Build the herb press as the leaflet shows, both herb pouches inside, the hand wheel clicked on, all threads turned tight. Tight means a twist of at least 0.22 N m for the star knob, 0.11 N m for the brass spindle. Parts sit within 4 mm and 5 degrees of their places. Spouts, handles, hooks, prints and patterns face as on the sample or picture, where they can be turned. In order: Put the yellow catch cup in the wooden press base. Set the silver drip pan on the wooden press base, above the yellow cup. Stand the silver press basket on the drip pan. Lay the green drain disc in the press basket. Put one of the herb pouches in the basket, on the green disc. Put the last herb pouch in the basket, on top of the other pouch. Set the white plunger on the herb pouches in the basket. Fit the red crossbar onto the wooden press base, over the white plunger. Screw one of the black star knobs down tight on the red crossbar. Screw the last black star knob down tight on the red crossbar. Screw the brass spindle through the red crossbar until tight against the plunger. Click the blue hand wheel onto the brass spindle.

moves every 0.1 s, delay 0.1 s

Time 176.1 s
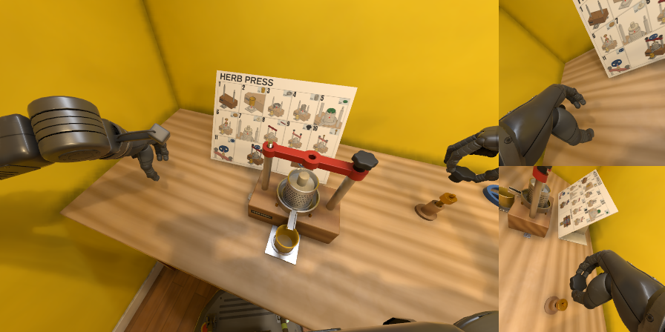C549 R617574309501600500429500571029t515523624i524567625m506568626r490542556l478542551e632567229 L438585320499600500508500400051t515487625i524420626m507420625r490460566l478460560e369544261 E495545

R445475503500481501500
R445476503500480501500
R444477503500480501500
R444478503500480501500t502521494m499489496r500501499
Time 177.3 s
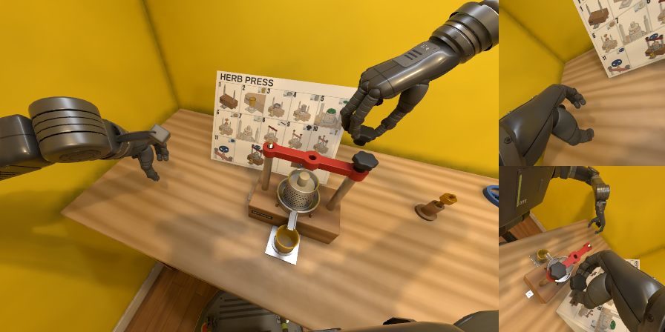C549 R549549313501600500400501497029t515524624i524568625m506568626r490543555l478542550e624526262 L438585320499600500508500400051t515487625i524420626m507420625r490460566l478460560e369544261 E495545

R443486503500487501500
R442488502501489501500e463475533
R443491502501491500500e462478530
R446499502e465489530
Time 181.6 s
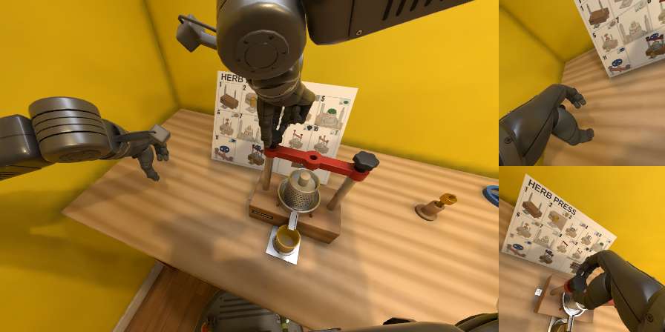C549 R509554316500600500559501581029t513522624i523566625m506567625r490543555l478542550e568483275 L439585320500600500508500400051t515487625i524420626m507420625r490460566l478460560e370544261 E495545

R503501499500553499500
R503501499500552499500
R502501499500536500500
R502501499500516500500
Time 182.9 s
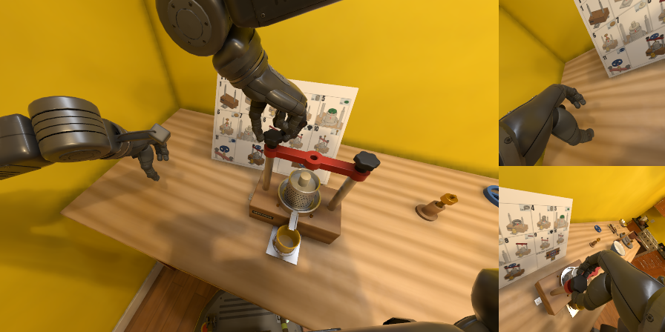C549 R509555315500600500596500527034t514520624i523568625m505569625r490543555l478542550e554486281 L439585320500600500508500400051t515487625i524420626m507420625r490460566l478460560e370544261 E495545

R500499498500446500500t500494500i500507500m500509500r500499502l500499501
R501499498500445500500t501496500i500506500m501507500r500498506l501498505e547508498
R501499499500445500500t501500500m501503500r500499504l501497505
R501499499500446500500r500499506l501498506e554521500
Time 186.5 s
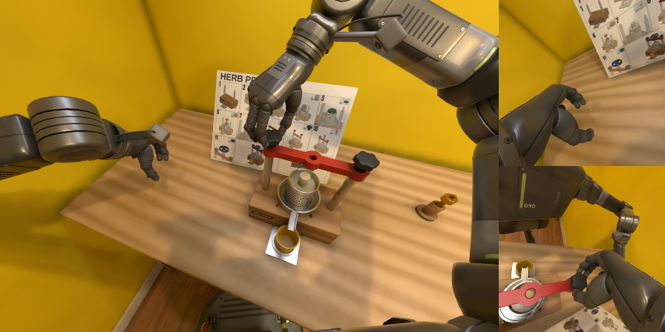C549 R509555315501600500410501456029t515525624i524570625m506569625r491540563l479540556e593531300 L439585320500600500508500400051t515487625i524420626m507420625r490460566l478460560e369544261 E495545

R501499499500554500500r500500497l500500498e527481472
R501499499501555500500
R500499498501554500500r499500497l500501498
R500499499500553500500
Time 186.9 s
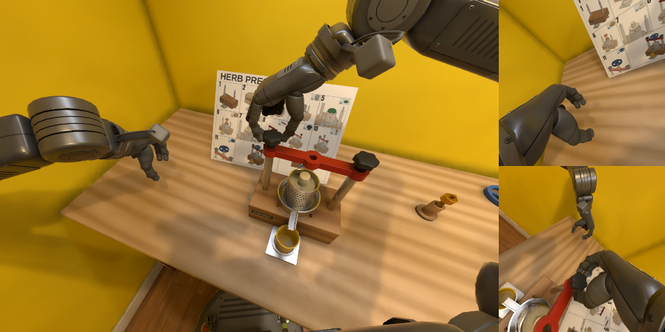C549 R509555315501600500405501530029t515525624i524569625m506569625r491540560l479540554e604524289 L438585320500600500508500400051t515487625i524420626m507420625r490460566l478460560e369544261 E495545

R500499499500553501500e491465487
R500499499500553500500t503522494i498490498r500501498l500501498
R500499499500553500500
R500500500500554500500e460460498
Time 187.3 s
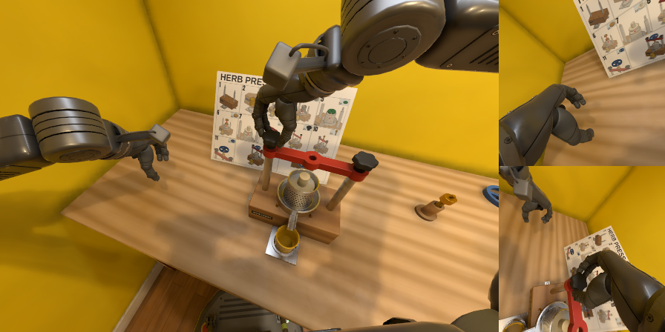C549 R509555315501600499450501587029t515525624i524569625m506569625r490541557l478541552e601511284 L438585320500600500508500400051t515487625i524420626m507420625r490460566l478460560e369544261 E495545

R500499500500555500500r500502499
R500499500500556500500
R500500500500556499500e444470500
R500500500500555499500
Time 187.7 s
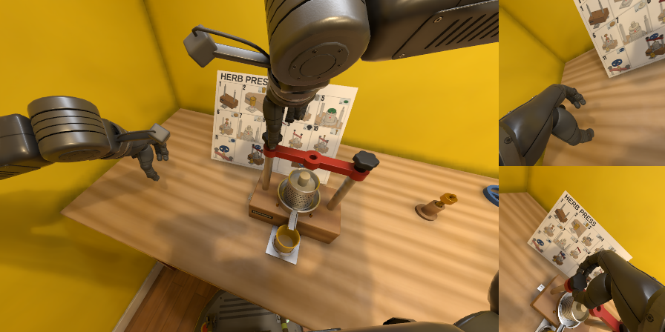C549 R509555315499600500525501597029t514524624i524569625m506568625r490543556l478542551e584496284 L439585320500600500508500400051t515487625i524420626m507420625r490460566l478460560e369544261 E495545

R500499500500555499500
R501499501500555500500e452490502
R501500501499556500500
R501500500499555500500t505523493
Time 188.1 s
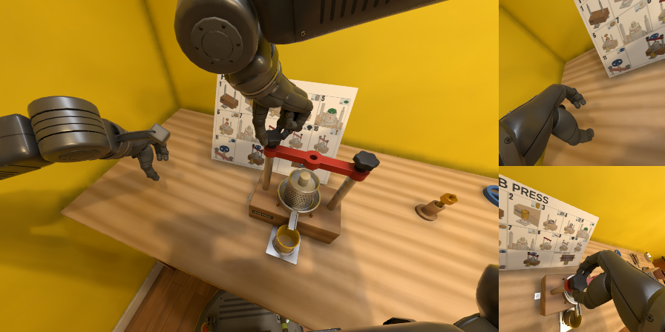C549 R509555315500600500586500551029t513524624i524568625m506568625r490543556l478542551e563488284 L439585320500600500508500400051t515487625i524420626m507420625r490460566l478460560e370544261 E495545

R501499500499542500500
R501499500500521500500
hold
hold
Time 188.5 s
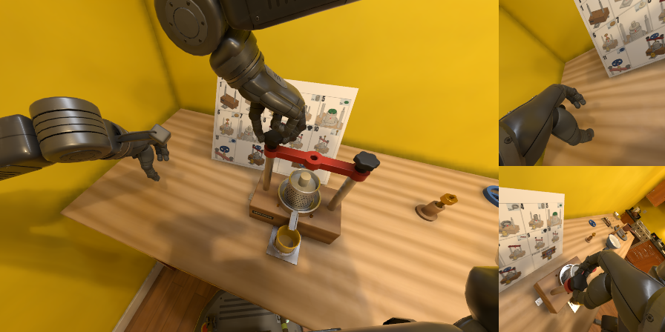C549 R509555315500600501600500507029t513524624i524569625m506568625r490543556l478542551e554489285 L439585320500600500508500400051t515487625i524420626m507420625r490460566l478460560e370544261 E495545

Rt506522494m500490496
Rt503511498i499496499m500495499
Rt499500500i500501500m500500501
Rt500499500m500501500
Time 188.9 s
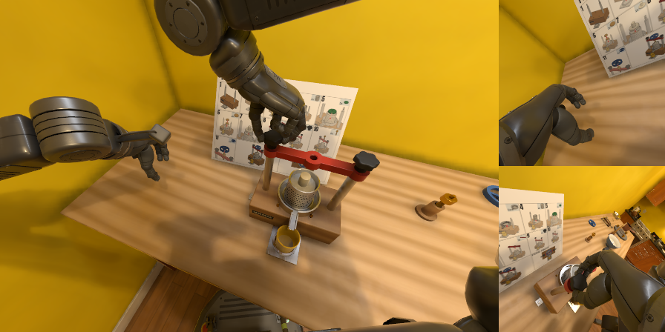C549 R509555315500600501600500507030t514523624i523569625m506569626r490543556l478542551e554489285 L439585320500600500508500400051t515487625i524420626m507420625r490460566l478460560e370544261 E495545

R501500500499496501500t500499500i500502500m500502500
R500500500498477500500t501499500i500502500m500502499e509498497
R500500499499458500500t501498500i500504500m500503500
R501499498500447500500t501495500i500505500m500506500r500498503l500499501
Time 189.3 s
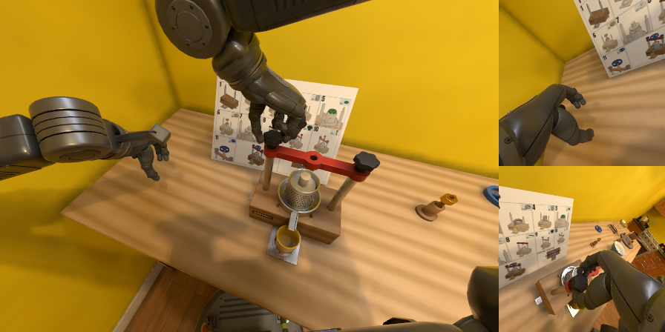C549 R509555315500600500596500527035t513521624i524571625m506571626r490543556l478542551e555488285 L439585320500600500508500400051t515487625i524420626m507420625r490460566l478460560e370544261 E495545

R502499498500445501500t501496500m500505500r500498506l501498505
R502499499499445500500t501498500r500499505l500499504e545509498
R501500499500446500500i500501500r500500503l500499503
R500499499500446500500r500500502l500500502
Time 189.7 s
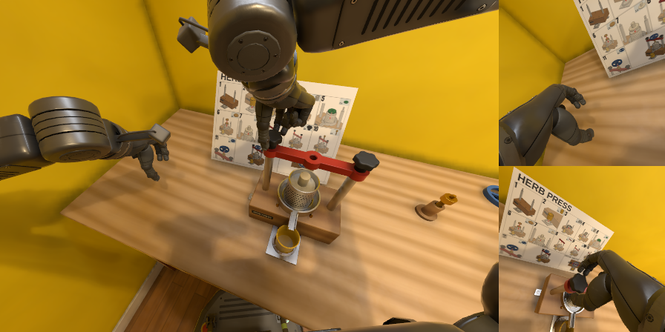C549 R509555315500600499550501587044t514517624i524576625m506576626r490541561l478540555e571490284 L439585320500600500508500400051t515487625i524420626m507420625r490460566l478460560e369544261 E495545

R500499499500445500500r500500502e554530501
R501499500500445500500r500500502l501500502
R502500499500445500500r500500502e548539499
R502500499499446500500r500500502l500500502
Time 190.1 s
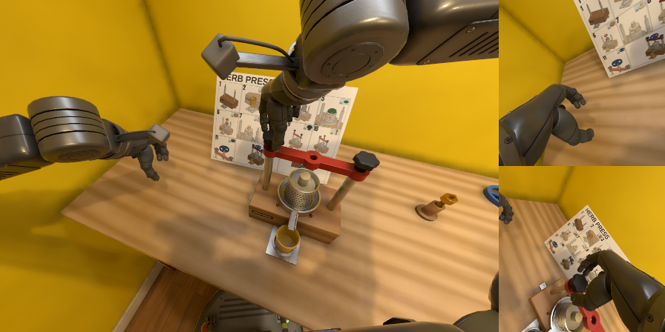C549 R509555315501600500474500597044t515517624i524576625m506577626r490541563l479540557e592501284 L439585320500600500508500400051t515487625i524420626m507420625r490460566l478460560e369544261 E495545

R501500499499448501500r500500502l500500502
R500499500499447501500e519544512
R501499500500448500500r500499501
R501500500500446500500
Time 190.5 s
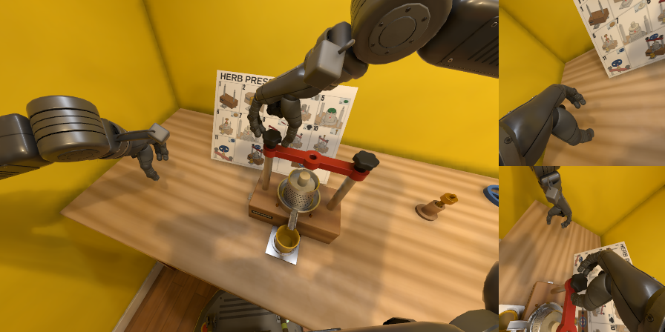C549 R509555315501600500415501553044t515517624i524576625m506577626r490541566l478539559e604518286 L438585320500600500508500400051t515487625i524420626m507420625r490460566l478460560e369544261 E495545

R500500500500446500500
R500500500500445501500
R500499499500445500500e472516526
R500499499500445500500
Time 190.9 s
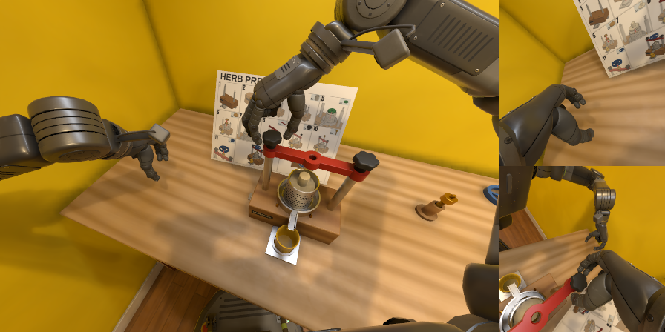C549 R509555315500600500402500479044t515517624i524576625m506577626r490540566l478539559e601530295 L438585320500600500508500400051t515487625i524420626m507420625r490460566l478460560e369544261 E495545

R500499499500445500500
R500500499500444500500e456502523
R500499499500446500500e455494518
R500498499501463500500
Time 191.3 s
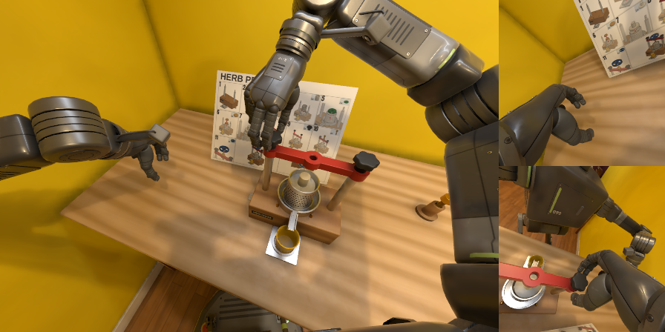C549 R509555315499600500445500416044t515517624i524576625m506577626r490540566l478539559e585534305 L439585320500600500508500400051t515487625i524420626m507420625r490460566l478460560e369544261 E495545

R501499498501483499500
R502500499501497499500
hold
Rt500502500i500499500m500498500
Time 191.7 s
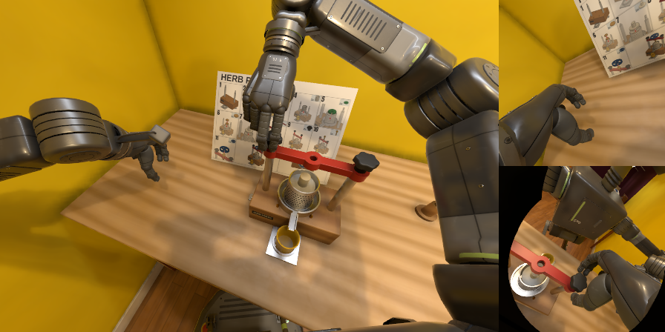C549 R509555315500600500467500406044t515517624i524576625m506577626r490540566l478539559e577533308 L439586320500600500508500400051t515487625i524420626m507420625r490460566l478460560e369544261 E495545

Rt500505500i500496500m500495500
Rm500495500
R501499498500501500500t500505500i500496500m500495500
Rt500504500i500496500m500495500
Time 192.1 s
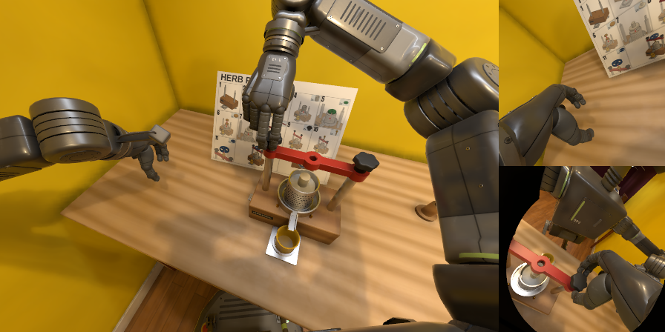C549 R509555315500600500466500406036t515521624i524573625m506572626r490540566l478539559e577533308 L439586320500600500508500400051t515487625i524420626m507420625r490460566l478460560e369544261 E495545

R501499499500501500500t500504500i500496500m500495500
R501500499500502500500t501500500i500501500m500499500
R501500500500518500500t501508498i500497499m500496498r500500499
R502500500500539500500t502517496i499493499m500492497r500500497l500500498e534499487
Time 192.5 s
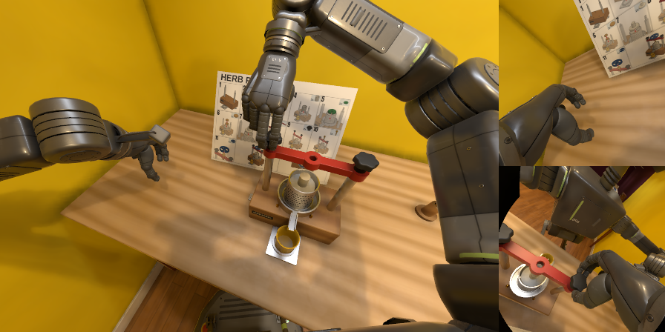C549 R509555315500600500463500407033t515522625i524571625m506570626r490540566l478539559e578533308 L439586320500600500508500400051t515487625i524420626m507420625r490460566l478460560e369544261 E495545

R502499499500551500500t502523494i499489498m500489496l501500497
R502499498501555500500r500500497e546492474
R501499498501555500500t503522494i498488497m500488496r500500497l501501498
R501499498501555501500r500500497l500500498
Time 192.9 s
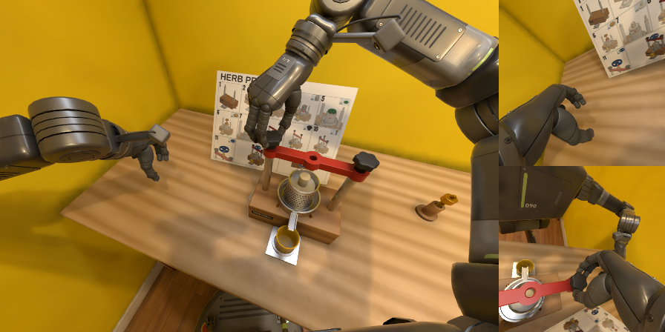C549 R509555315501600500411501454030t513525624i524570625m506569625r490540563l479540557e592531301 L439585320500600500508500400051t515487625i524420626m507420625r490460566l478460560e369543261 E495545

R501499499500555501500r500500497l500500498e529481471
R501499499500555501500
R500499498501553500500t505523493i499489497r500501497l500501498
R500500498501553500500
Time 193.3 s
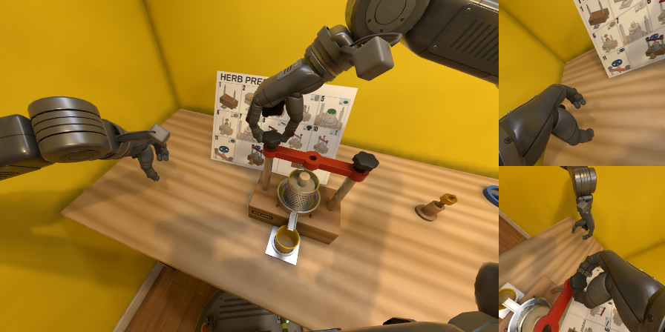C549 R509555315501600500405501530030t514525624i524570625m506569625r490540559l479540554e604524290 L438585320500600500508500400051t515487625i524420626m507420625r490460566l478460560e369544261 E495545

R500500499500553500500e491465487
R500499499500552500500r499501499l500501498
R499499499501553499500
R499500499501554499500e459458498
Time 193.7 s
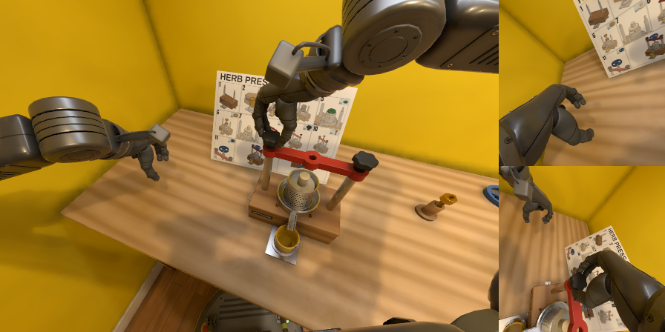C549 R509555315500600499449501586029t514525624i524570625m507569625r490541557l478541552e602511284 L438585320500600500508500400051t515487625i524420626m507420625r490460566l478460560e369544261 E495545

R499499500501556499500r500501499
R499499500500556499500
R499499500500555499500e443469500
R500499501500556499500
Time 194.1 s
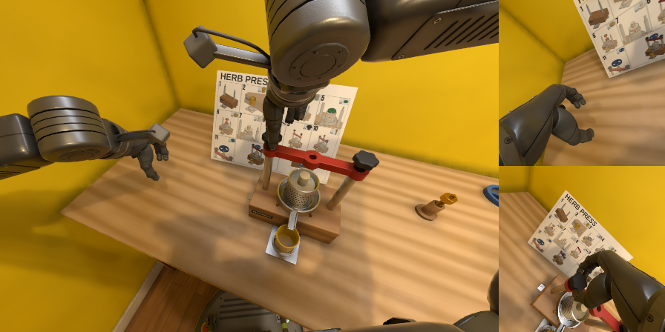C549 R509555315499600499525501597029t514524624i524569625m507568625r490542556l478542551e584496284 L439585320500600500508500400051t515487625i524420626m507420625r490460566l478460560e369544261 E495545

R500499501501555499500
R500499501500555499500e451490501
R500499501500555499500
R501499501500556499500
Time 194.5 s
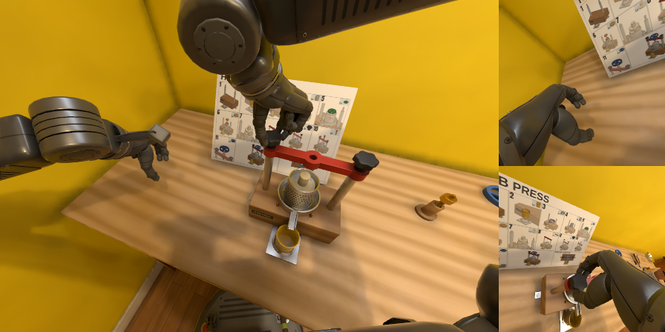C549 R509555315499600499585501552029t513524624i524569625m507568625r490542556l478542551e564489284 L439585320500600500508500400051t515487625i524420626m507420625r490460566l478460560e370544261 E495545

R501499501500543499500t507523493r500501499
R501499501500520499500
hold
hold
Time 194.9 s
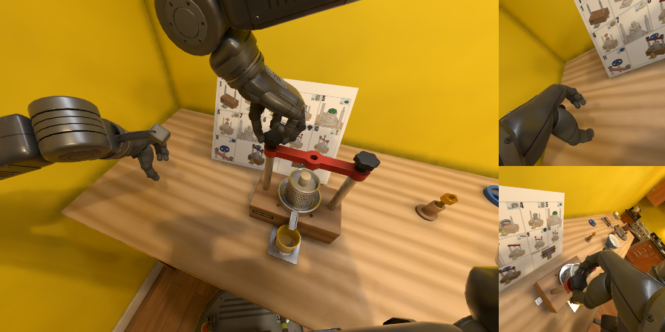C549 R509555315500600500600500507029t514524624i524569625m506568625r490543556l478542551e554489285 L439585320500600500508500400051t515487625i524420626m507420625r490460566l478460560e370544261 E495545

Rt506522494i498490498m499489496
Rt503511498i499495499m500495498
Rt499500500i501500500m501500500
Rt500499500i500501500m501501500
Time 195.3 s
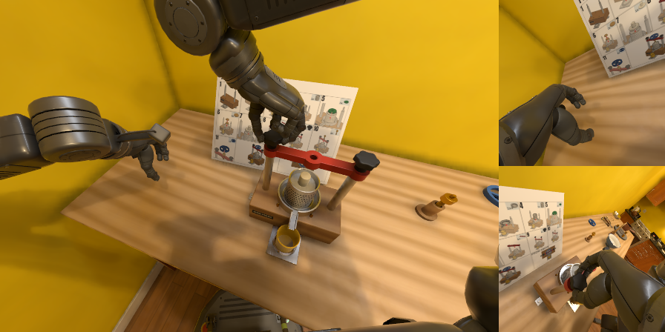C549 R509555315500600500600500507030t514524624i524570625m506569625r490543556l478542551e553489286 L439585320500600500508500400051t515487625i524420626m507420625r490460566l478460560e370544261 E495545

R501499501499495500500t500499500i500502500m500502500
R501500501499477500500t501499500i500502500m500502500
R501500500500458500500t501498500i500503500m500503500e522497495
R501499499500447500500t501495500i500505500m500507500r500499502l500499501
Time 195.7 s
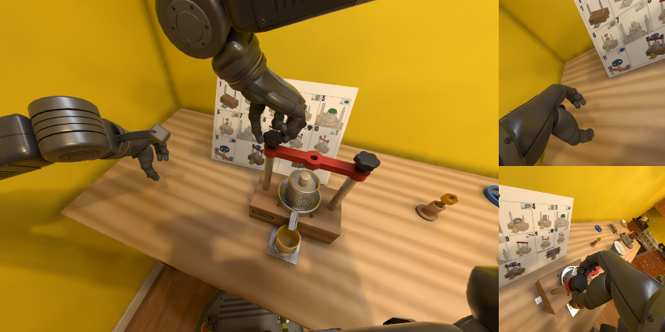C549 R509556315500600499596500526035t514521624i524572625m507571626r490543556l478542551e555489285 L439585320500600500508500400051t515487625i524420626m507420625r490460566l478460560e370544261 E495545

R501498498500445500500t501495500i500504500m500505500r500498506l501498505
R501499498500445500500t501497500r500499505l500499504e545509498
R501499499500445500500r500499503l500499503
R501499499500445500500t500501500r500500502l501498503
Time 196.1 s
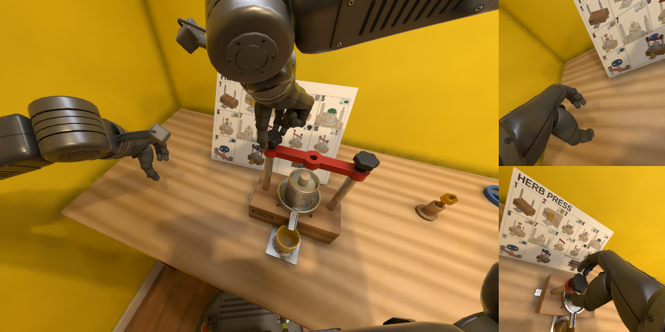C549 R509555315500600500549500587045t515517624i524576625m507577626r490541561l478540555e571490284 L439585320500600500508500400051t515487625i524420626m507420625r490460566l478460560e370544261 E495545

R502500499500446500500r500500502l501499503e554529500
R502500499500445500500r500500502
R501499499499445500500r500500502
R501499500499447500500r500500502l500500502e539539501
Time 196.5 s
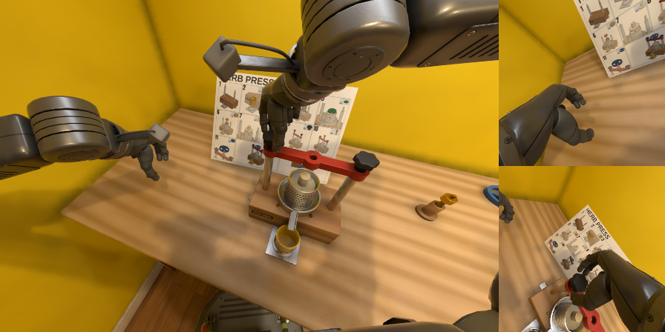C549 R509555315501600500474500596044t515517624i524576625m507577626r490541563l479539558e592501284 L439585320500600500508500400051t515487625i524420626m507420625r490460566l478460560e369544261 E495545

R501500500499448501500r500500502
R500500500500448501500e520543510
R501500500500448501500r500499501
R501499500500447500500
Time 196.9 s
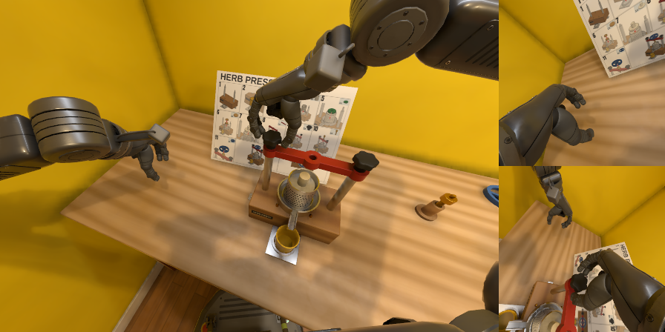C549 R509555315501600500415500553044t515517624i524576625m507577626r490541565l479539560e604518286 L438585320500600500508500400051t515487625i524420626m507420625r490460566l478460560e369544261 E495545

R500499500500446500500
R500500499500445500500
R500500499500444500500
R500499499500444500500e464512526
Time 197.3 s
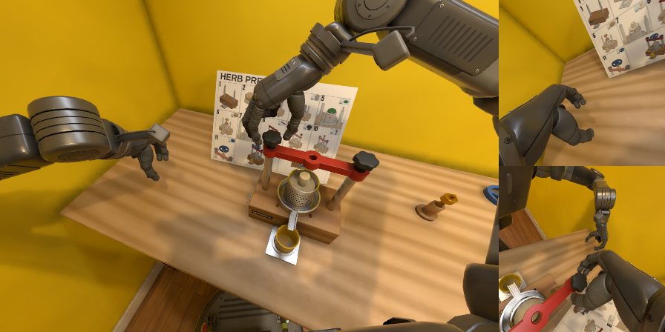C549 R509555315500600500402500480044t515517624i524576625m507577626r490540566l479539560e601530295 L438585320500600500508500400051t515487625i524420626m507420625r490460566l478460560e369544261 E495545

R500499499500444500500
R500499499500445500500e457500522
R500499499500446500500
R500499499501463500500e469495511
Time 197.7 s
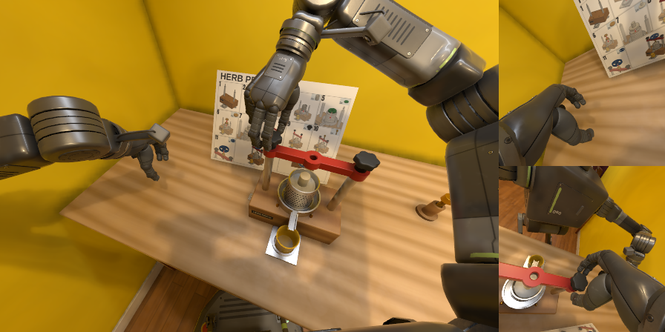C549 R509555315499600500445500416044t515517624i524576625m507577626r490540566l479539560e585534305 L439585320500600500508500400051t515487625i524420626m507420625r490460566l478460560e369543261 E495545

R500500499501483499500
hold
hold
R502499499500500500500
